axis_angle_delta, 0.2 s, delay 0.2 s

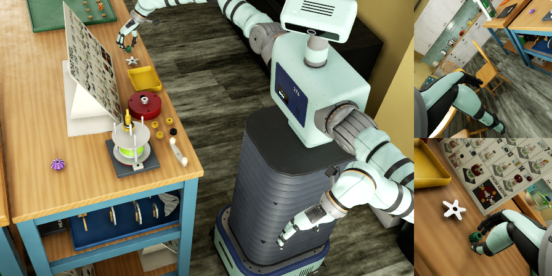R 429 -684 25, 0 0 -100, 99 11 0, 26, tips 12 20 104, 20 59 105, 5 58 105. L 356 447 249, 0 0 -100, -100 0 0, 81, tips 13 10 103, 18 -89 104, 3 -90 105. Base. Camera 854 865 1188, -33 -60 -73, -91 40 8

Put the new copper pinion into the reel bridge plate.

right position: 0.9 0.3 3.2; rotation: 0.00 0.01 -1.00 7.4; gripper: 2.6; thumb: 0.0 0.0 0.0; index: 0.0 0.0 0.0; middle: 0.0 0.0 0.0
left position: 0.0 0.0 0.0; rotation: -0.96 0.20 0.22 0.1
base: 0.0 0.0 0.0
